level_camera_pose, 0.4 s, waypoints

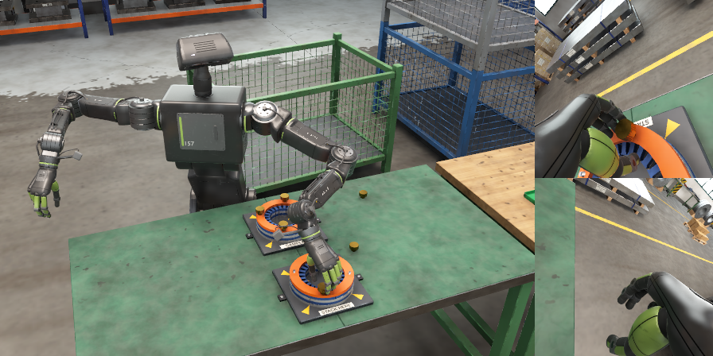R -739 1047 1497, 0 100 0, -25 0 -97, 46, tips 15 17 125, 23 77 125, 6 77 125, -10 41 66, -21 39 60. L 143 1129 1213, 4 100 0, -57 2 82, 44, tips 15 -22 124, 19 -85 126, 2 -76 126, -12 -73 122, -28 -75 109. Base. Camera 1217, -1 53 85, 100 1 0
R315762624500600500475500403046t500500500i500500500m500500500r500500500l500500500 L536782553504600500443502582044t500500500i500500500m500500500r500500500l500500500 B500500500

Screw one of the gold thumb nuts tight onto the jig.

R314763624501600500475501403045m500500499 L535782546502600500445501583032t501495500i502518499m502501499r500498500l500503500 B500499497
